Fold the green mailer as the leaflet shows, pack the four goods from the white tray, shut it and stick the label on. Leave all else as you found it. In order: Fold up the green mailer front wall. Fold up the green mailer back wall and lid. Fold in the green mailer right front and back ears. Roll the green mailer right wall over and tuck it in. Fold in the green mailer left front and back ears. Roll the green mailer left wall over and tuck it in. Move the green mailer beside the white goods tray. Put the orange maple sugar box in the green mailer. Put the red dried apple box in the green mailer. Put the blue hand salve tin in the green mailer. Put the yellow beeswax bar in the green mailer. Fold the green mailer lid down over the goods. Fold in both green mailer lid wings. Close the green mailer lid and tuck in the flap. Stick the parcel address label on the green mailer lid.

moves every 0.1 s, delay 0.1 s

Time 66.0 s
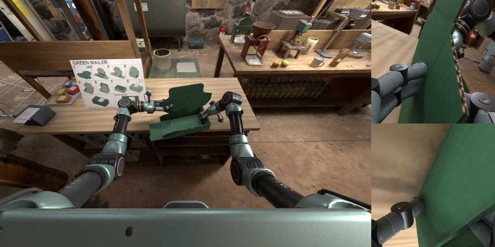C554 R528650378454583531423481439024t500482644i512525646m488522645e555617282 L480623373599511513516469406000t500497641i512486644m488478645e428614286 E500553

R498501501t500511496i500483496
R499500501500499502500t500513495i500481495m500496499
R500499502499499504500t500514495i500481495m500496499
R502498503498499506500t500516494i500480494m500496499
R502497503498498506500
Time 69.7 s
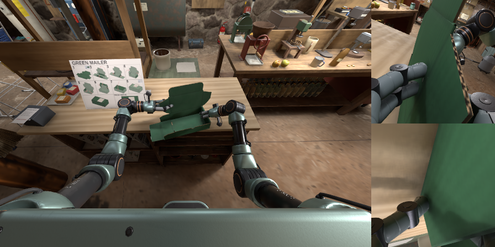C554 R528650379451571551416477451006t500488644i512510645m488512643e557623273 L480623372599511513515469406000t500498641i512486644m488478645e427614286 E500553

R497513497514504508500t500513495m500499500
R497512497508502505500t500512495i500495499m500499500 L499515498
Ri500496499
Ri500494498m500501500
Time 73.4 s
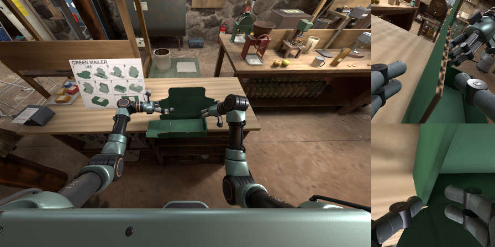C554 R528635365464581546408477469023t500480645i512521646m488520645e546624269 L479624371599512512515466407055t500532645i512464647m488457647e427614285 E500553

R478499498483501507500t500499500 L468498500t500528500i500477500
R478503498483501507500 L469497500i500486499m500490500
R478506498483501507500 L469496500
R478508497484502507500 L470497500t500505499
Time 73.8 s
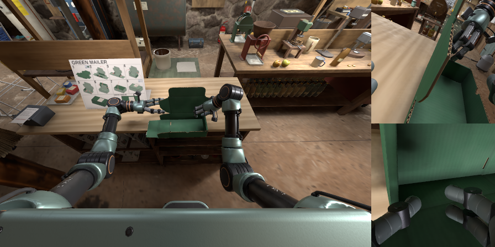C554 R518633364455586525411460479025t500478645i512521646m488521646e545618278 L465624372599512512515466407126t500571646i512427647m488429647e419611286 E500553

R477507497483502507500 L471498499501500501500t500502500
R475505496483502506500 L483501493503503506500t500501500
R475504496485502505500 L496505486505505511500
R484503496490502503500 L503507481507507514500
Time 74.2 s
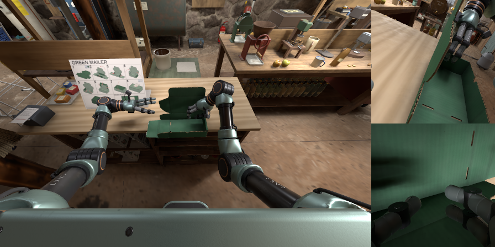C554 R510636363448585508415449490025t500478645i512521646m488521646e542613284 L454623372598513512516467407126t500576646i512426647m488426647e413608287 E500553

L504507481507506514500
L504506481508506514500
R501499499 L505507481507507515500
L504507482507507515500
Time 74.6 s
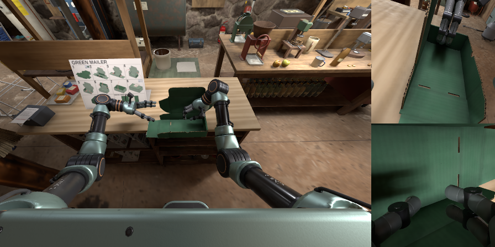C554 R504637362445584498416445499025t500478645i512521646m488521646e541611286 L455627364594533505512481403126t500575646i512426647m488426647e413611282 E500553

L504507482507507514500
L504508482507507514500
L504506482507506513500
L503503489504504508500
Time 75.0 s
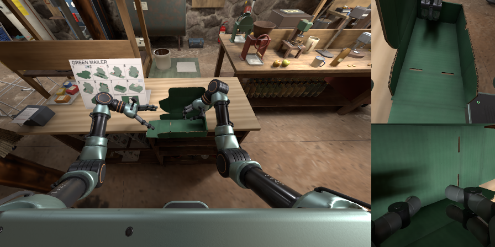C554 R504637362445584499416445498025t500478645i512521646m488521646e541610286 L456631357585552501505493400126t500575646i512426647m488426647e413615278 E500553

hold
L501499499
hold
hold
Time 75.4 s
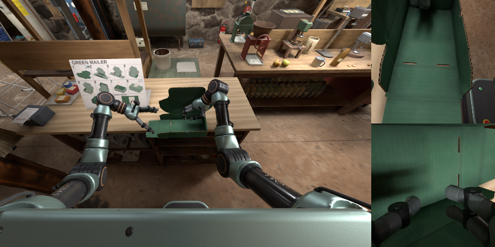C554 R504637362445584499416445498025t500478645i512521646m488521646e541610287 L456633354581558500502497400126t500575646i512426647m488426647e414616277 E500553

hold
R501499498 L501499498
R501499497500500501500 L501499498
hold
hold
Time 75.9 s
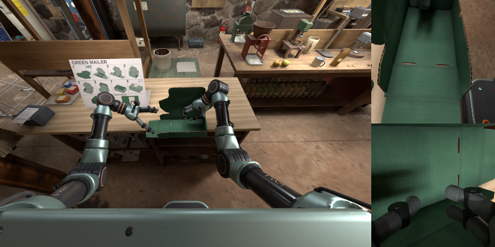C554 R504637362445583499417445498025t500478645i512521646m488521646e541611286 L456633354581558500502497400126t500575646i512426647m488426647e414616276 E500553

R501498499
hold
Lt500501499i500498499m500499499
Lt500508496i500492496m500492496
Lt500517489i500482490m500482490
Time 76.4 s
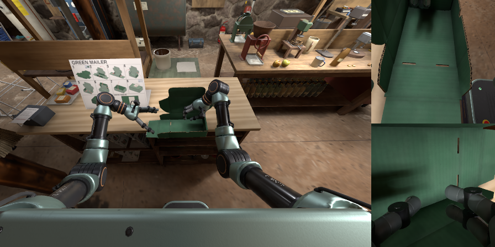C554 R504637362445583499417445498025t500478645i512521646m488521646e541611286 L456633354581558500502497400126t500575646i512426647m488426647e414616276 E500553

Lt500523483i500476485m500476485
Lt500520483i500479485m500479485
Lt500512489i500487490
Lt500505495
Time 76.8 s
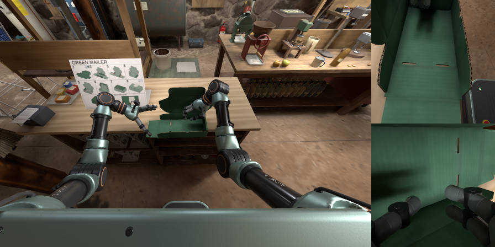C554 R504637362445583499417445498025t500478645i512521646m488521646e541611286 L456633354581558500502497400126t500594633i512407636m488406636e414616276 E500553

Lm500498498
hold
R501503499t500504500i500496500m500496500
R501511499
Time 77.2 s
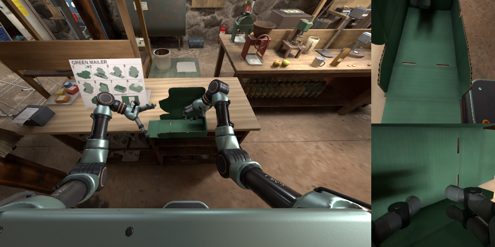C554 R504637362445583499417445498025t500478645i512521646m488521646e541611286 L456633354581558500502497400126t500602626i512398629m488398629e414616276 E500553

R501518499t500504500i500496500m500496500
R501520500t500504500i500496500m500496500
R501520500t500504500i500496500m500496500
R500521500501501500500t500504500i500496500m500496500
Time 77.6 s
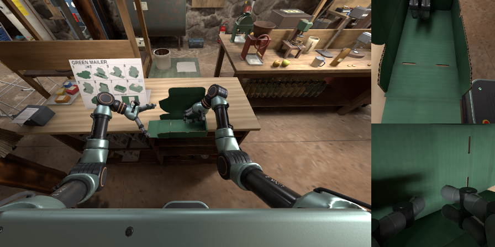C554 R504645362445583499417445498015t500484645i512516646m488516646e542612285 L456633354581558500502497400126t500602626i512398629m488398629e414616276 E500553

R500518499t500504500i500496500m500496500
R501513499t500504500i500496500m500496500
R501509499t500504500i500495500m500496500
R500510499t500503501i500495500m500496500
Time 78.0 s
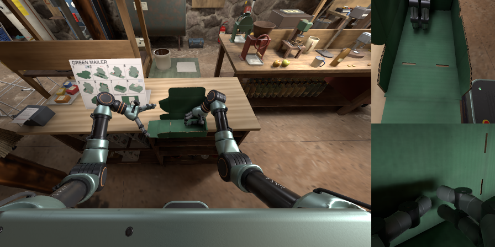C554 R504651363445583500417445499003t500491644i512511646m488511646e543613284 L456632354581558500502497400126t500602626i512398629m488398629e414616276 E500553

R500510499t500501502i500495500m500496500
Rt500499503i500495500m500496500
Rt500495504i500498500m500498500
Rt500500501i500493497m500493497
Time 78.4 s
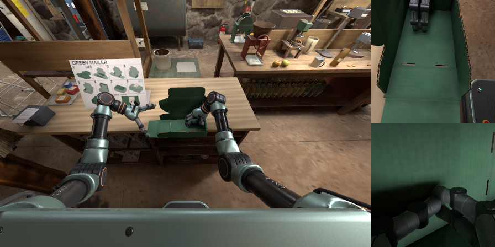C554 R504653363445583500417445498000t500500642i512508647m488508647e543613284 L456632354581558500502497400126t500602626i512398629m488398629e414616277 E500553

Rt500511494i500484492m500484493
R498505498t500519487i500477487m500477488
R499508498t500515490i500481490m500482491
R500510498t500510494i500485493m500487494 L501499499
R501512498t500505497i500489495m500491496
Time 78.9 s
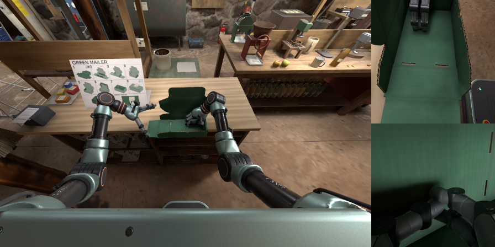C554 R504653363444583500417444498000t500503641i512505645m488504645e543613284 L456633354581558500502497400126t500602626i512398629m488398629e414616277 E500553

Rt500502500i500492498m500494498
R501512498t500498501i500495499m500497499
Rt500496502i500496499m500498499
Rm500498499
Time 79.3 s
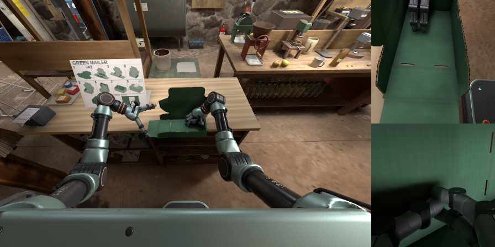C554 R504654364444583500417444498000t500502641i512506646m488505645e543613285 L456632354581558500502497400126t500602626i512398629m488398629e414616278 E500553

R499512498499500498500
Ri500495499
hold
L500506502502500500500
